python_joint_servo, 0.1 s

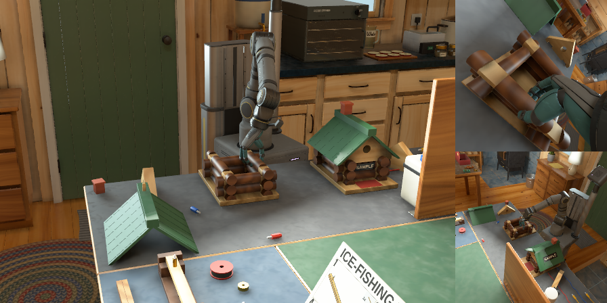R joints -13 5 -40 117 -20 56 87, 364 -191 891, 7 29 -95, -21 -93 -30, 28, tips 13 18 104, 18 58 105, 4 59 105. Torso joints 453. Base. Camera 1806 -1110 1573, -82 46 -35, 49 87 0
arm.servo_j([-0.230, 0.081, -0.698, 2.050, -0.342, 0.970, 1.511])
arm.gripper.move(0.028)
arm.move_thumb(0.013, 0.018, 0.104)
arm.move_index(0.018, 0.058, 0.105)
arm.move_middle(0.004, 0.059, 0.105)
torso.move(0.453)
base.move(0.000, 0.000, 0.000)

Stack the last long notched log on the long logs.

arm.servo_j([-0.230, 0.084, -0.698, 2.054, -0.341, 0.964, 1.513])
arm.gripper.move(0.008)
arm.move_thumb(0.014, 0.026, 0.103)
arm.move_index(0.018, 0.053, 0.104)
arm.move_middle(0.004, 0.056, 0.104)
